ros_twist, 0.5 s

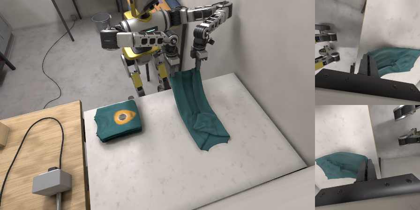R 406 9 147, 20 -3 -98, -97 14 -20, 4. L 428 167 147, 20 -3 -98, 97 -14 20, 4. Base. Camera 1007 -344 856, -52 22 -83, 43 90 -3

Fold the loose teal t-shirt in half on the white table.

right_twist: {linear: {x: -0.022, y: -0.001, z: 0.058}, angular: {x: 0.00, y: 0.02, z: 0.00}}
right_gripper: {position: 0.000}
left_twist: {linear: {x: -0.023, y: -0.002, z: 0.057}, angular: {x: -0.01, y: 0.02, z: 0.00}}
left_gripper: {position: 0.000}
cmd_vel: {linear: {x: 0.000, y: 0.000}, angular: {z: 0.000}}
